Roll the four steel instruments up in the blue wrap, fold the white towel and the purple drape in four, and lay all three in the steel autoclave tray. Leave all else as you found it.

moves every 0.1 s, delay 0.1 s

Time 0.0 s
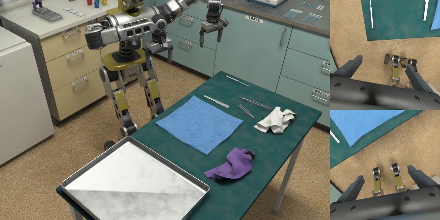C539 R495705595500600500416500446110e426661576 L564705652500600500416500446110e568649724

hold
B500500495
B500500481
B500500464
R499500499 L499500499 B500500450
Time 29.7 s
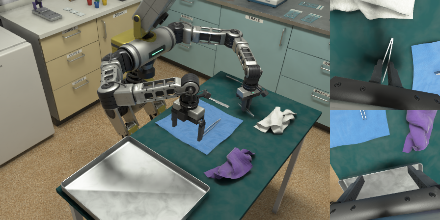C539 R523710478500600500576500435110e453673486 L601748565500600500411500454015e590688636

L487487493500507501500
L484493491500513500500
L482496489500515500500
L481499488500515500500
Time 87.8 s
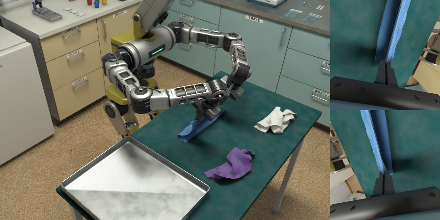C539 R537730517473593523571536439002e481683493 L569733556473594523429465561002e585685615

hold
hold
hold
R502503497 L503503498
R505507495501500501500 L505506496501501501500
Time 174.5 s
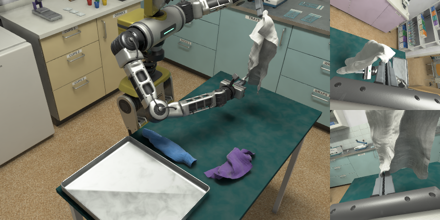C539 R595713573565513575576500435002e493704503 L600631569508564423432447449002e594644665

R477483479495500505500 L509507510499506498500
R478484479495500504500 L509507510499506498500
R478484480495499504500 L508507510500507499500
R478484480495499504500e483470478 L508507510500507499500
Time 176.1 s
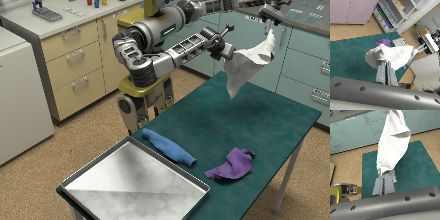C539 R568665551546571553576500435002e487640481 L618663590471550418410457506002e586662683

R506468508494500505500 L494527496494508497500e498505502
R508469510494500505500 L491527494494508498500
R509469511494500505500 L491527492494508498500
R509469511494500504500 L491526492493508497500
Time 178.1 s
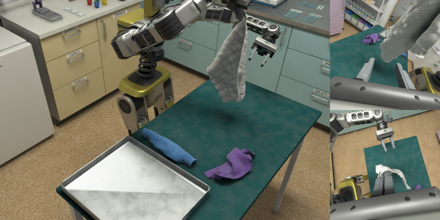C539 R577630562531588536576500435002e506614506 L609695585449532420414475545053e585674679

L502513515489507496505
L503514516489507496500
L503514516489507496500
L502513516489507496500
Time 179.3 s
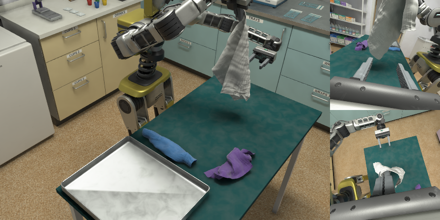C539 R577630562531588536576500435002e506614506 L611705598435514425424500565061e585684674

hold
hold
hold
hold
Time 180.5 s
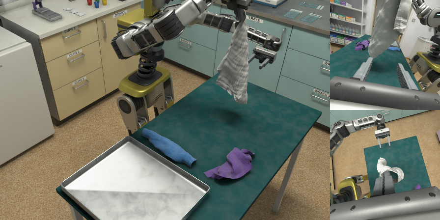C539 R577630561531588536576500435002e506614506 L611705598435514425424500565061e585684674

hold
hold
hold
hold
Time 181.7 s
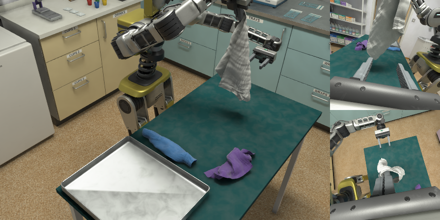C539 R577630561531588536576500435002e506614506 L611705598435514425424500565061e585684674

hold
hold
hold
hold
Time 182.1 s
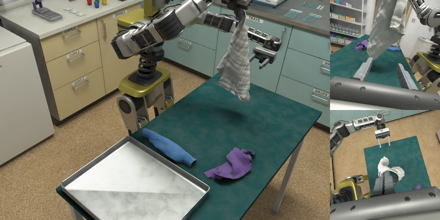C539 R577630562531588536576500435002e506614506 L611705598435514425424500565061e585684674

hold
hold
hold
hold
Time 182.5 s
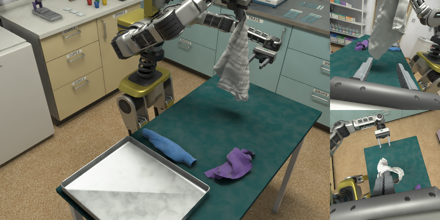C539 R577630562531588536576500435002e506614506 L611705598435514425424500565061e585684674

hold
hold
hold
hold
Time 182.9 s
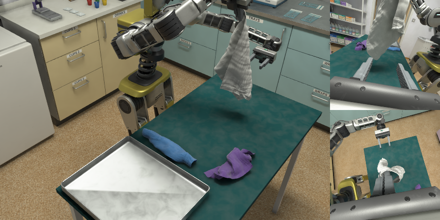C539 R577630561531588536576500435002e506614506 L611705598435514425424500565061e585684674

hold
hold
hold
hold
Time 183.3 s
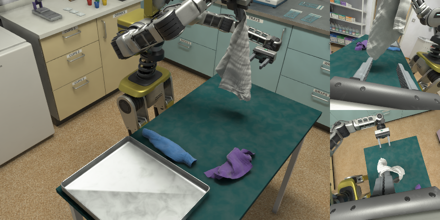C539 R577630561531588536576500435002e506614506 L611705598435514425424500565061e585684674

hold
hold
hold
hold
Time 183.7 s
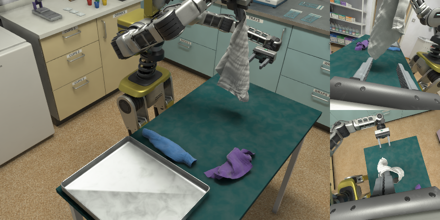C539 R577630561531588536576500435002e506614506 L611705598435514425424500565061e585684674

hold
hold
hold
hold
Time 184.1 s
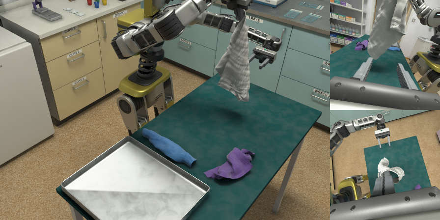C539 R577630561531588536576500435002e506614506 L611705598435514425424500565061e585684674

hold
hold
hold
hold
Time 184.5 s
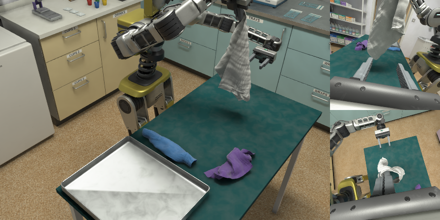C539 R577630561531588536576500435002e506614506 L611705598435514425424500565061e585684674

hold
hold
hold
hold
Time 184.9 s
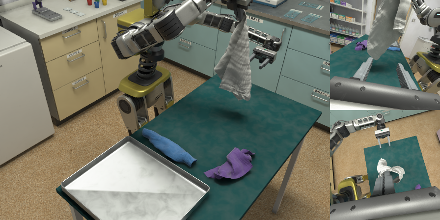C539 R577630561531588536576500435002e506614506 L611705598435514425424500565061e585684674

hold
hold
hold
hold
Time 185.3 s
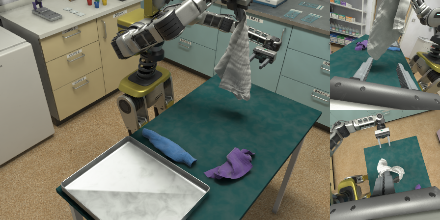C539 R577630561531588536576500435002e506614506 L611705598435514425424500565061e585684674

hold
hold
hold
hold
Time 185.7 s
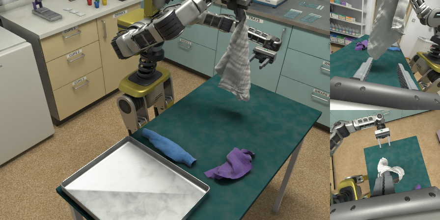C539 R577630561531588536576500435002e506614506 L611705598435514425424500565061e585684674

hold
hold
hold
hold
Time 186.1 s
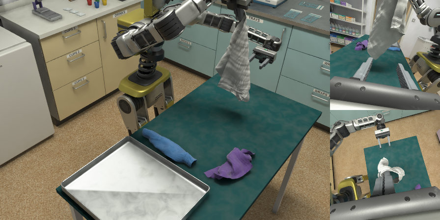C539 R577630561531588536576500435002e506614506 L611705598435514425424500565061e585684674

hold
hold
hold
hold
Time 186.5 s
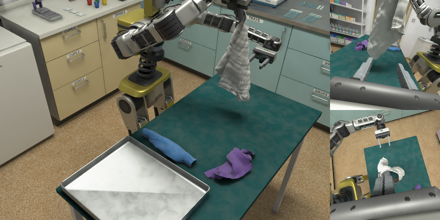C539 R577630561531588536576500435002e506614506 L611705598435514425424500565061e585684674

hold
hold
hold
hold
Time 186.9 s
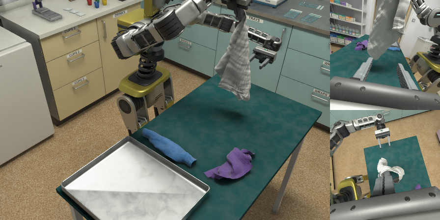C539 R577630561531588536576500435002e506614506 L611705598435514425424500565061e585684674

hold
hold
hold
hold
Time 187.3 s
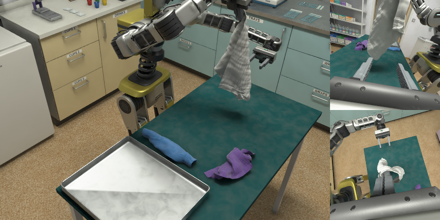C539 R577630561531588536576500435002e506614506 L611705598435514425424500565061e585684674

hold
R502500499499507500500
R503500498499513500500
R503499498500515500500e493491502
R503500498500515500500
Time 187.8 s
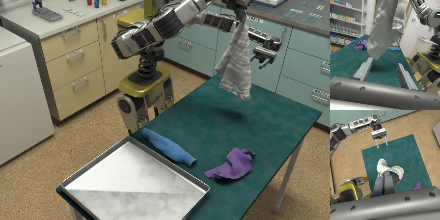C539 R577630561535588531567499426002e504612507 L611705598435514425424500565061e585684674

R503500498500515500500
R504500498500515500500
R504499498500514500500
R503500498500514500500
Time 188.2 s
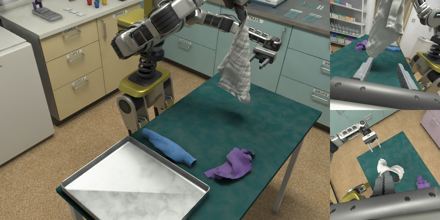C539 R579630560541588522548499412002e502609508 L611705598435514425424500565061e585684674

R503500499500515500500e495490507
R503500499500515500500
R503500498500515499500
R503500497500515500500
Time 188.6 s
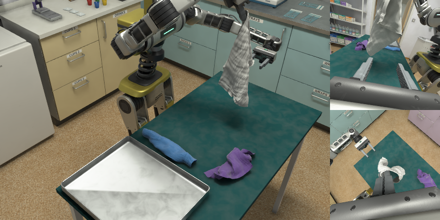C539 R580630559545588513527500404002e501605511 L611705598435514425424500565061e585684674

R503499498500514500500
R504500499499514500500
R503500498499515500500
R503500498500515500500
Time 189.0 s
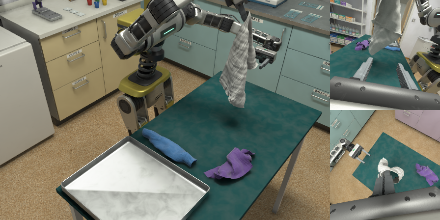C539 R582630559547588501505499400002e501602516 L611705598435514425424500565061e585684674

R503500498500515500500e499492513
R503500498500515500500
R503500499500514499500
R504500498500514500500
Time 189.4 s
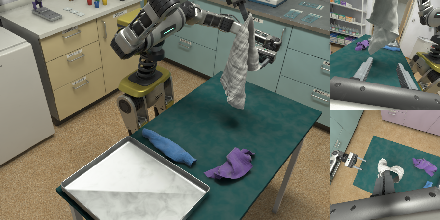C539 R583630558546588491482499402002e501599522 L611705598435514425424500565061e585684674

R504499498500515500500
R503500499500515500500
R503500498500515500500
R503500498500514500500
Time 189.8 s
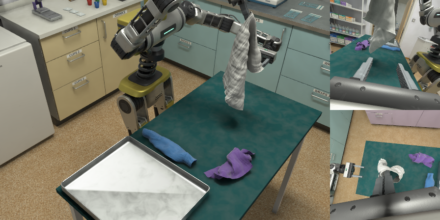C539 R585630557543588481460499408002e504598528 L611705598435514425424500565061e585684674

R503500498499514500500e503497518
R503500498499515499500
R503499499500515499500
R504500498500515500500
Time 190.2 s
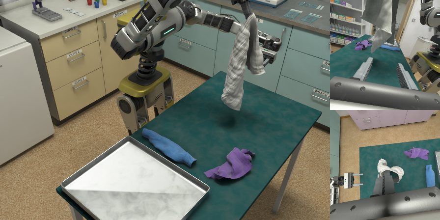C539 R586630556538588471440499420002e506598535 L611705598435514425424500565061e585684674

R504500498500515500500
R503500499500514500500
R503500498500514500500
R503500498500514500500
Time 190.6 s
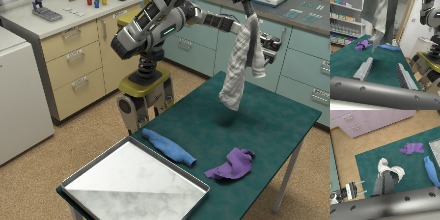C539 R588630555531588463424499435002e510600542 L611705598435514425424500565061e585684674

R502500499500509500500
hold
hold
hold
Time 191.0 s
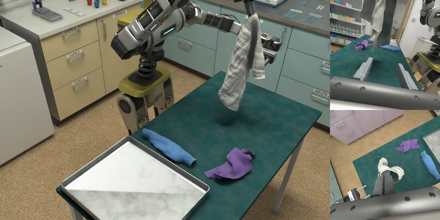C539 R588630555526588460417499444002e512601545 L611705598435514425424500565061e585684674

R500500500
hold
hold
hold
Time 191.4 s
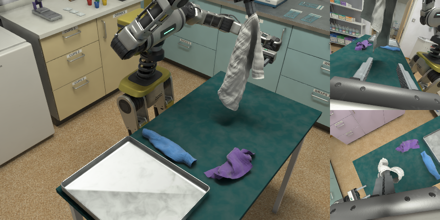C539 R588630555526588460417499444002e512601545 L611705598435514425424500565061e585684674

hold
hold
hold
hold
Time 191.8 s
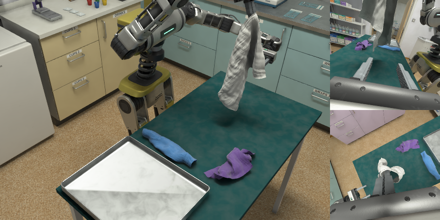C539 R588630555526588460417499444002e512601545 L611705598435514425424500565061e585684674

hold
hold
hold
hold
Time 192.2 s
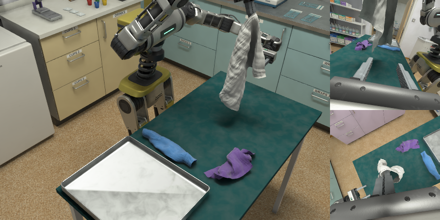C539 R588630555526588460417499444002e512601545 L611705598435514425424500565061e585684674

hold
hold
hold
hold
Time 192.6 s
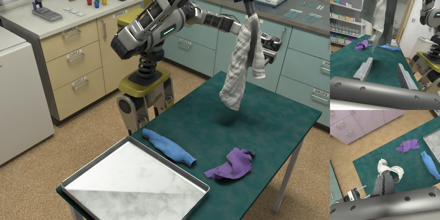C539 R588630555526588460417499444002e512601545 L611705598435514425424500565061e585684674

hold
hold
hold
hold
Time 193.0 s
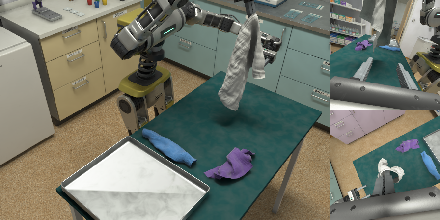C539 R588630555526588460417499444002e512601545 L611705598435514425424500565061e585684674

hold
hold
hold
L492502492500500501497
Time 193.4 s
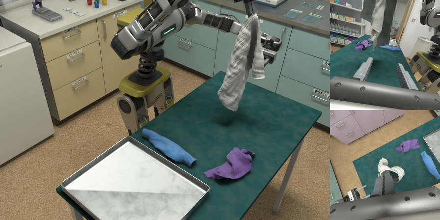C539 R588630555526588460417499444002e512601545 L611705598435514425424500565061e585684674

L484504485500500501494
L481505483499499500500
L481505483499499500500e493509504
L481505483499500501500
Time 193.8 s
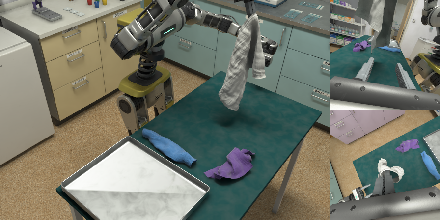C539 R588630555526588460417499444002e512601545 L603707591436513424424500565055e582687675

L481505483499500501495
L481505483
L483505484499500501500
L490503490
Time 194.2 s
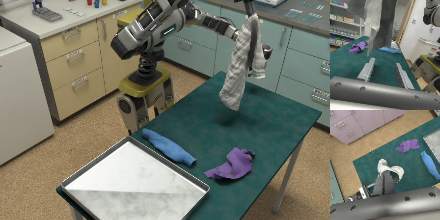C539 R588630555526588460417499444002e512601545 L595710583435511424424500565050e581690675

L497501497
hold
hold
hold
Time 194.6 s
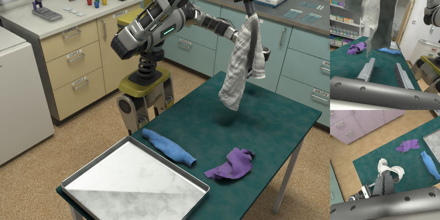C539 R588630555526588460417499444002e512601545 L594710583436510424424500565050e580690675

hold
hold
hold
hold
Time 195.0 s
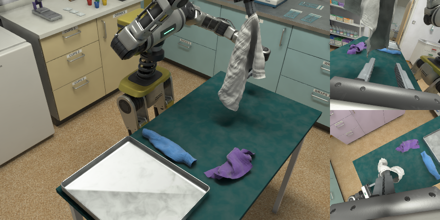C539 R588630555526588460417499444002e512601545 L594710583435510424424500565050e580690675

hold
hold
L494502494
L488503488500500500497
L486504486
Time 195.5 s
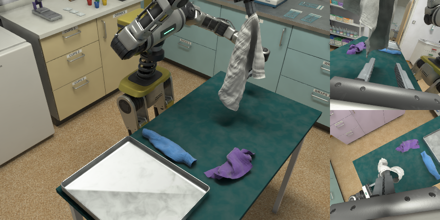C539 R588630555526588460417499444002e512601545 L592711580435510424424500565046e580691675

L487503486
L487503486
L486504487
L487504487e500502498
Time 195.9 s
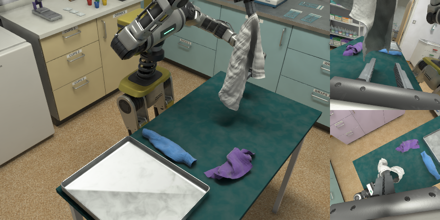C539 R588630555526588460417499444002e512601545 L585712574435510424424500565047e579694673

L488503487
L493501492500500499500
hold
hold
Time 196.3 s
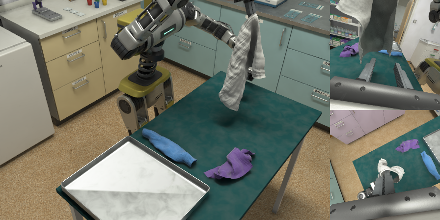C539 R588630555526588460417499444002e512601545 L582713570436511424424500565047e580695672

hold
L500500500
L500500500500500500494
hold
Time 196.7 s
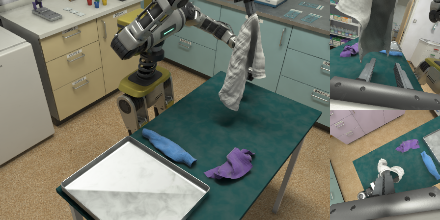C539 R588630555526588460417499444002e512601545 L582713570436511424424500565041e580694672

L500500500500500500494
hold
L500500500500500500495
hold
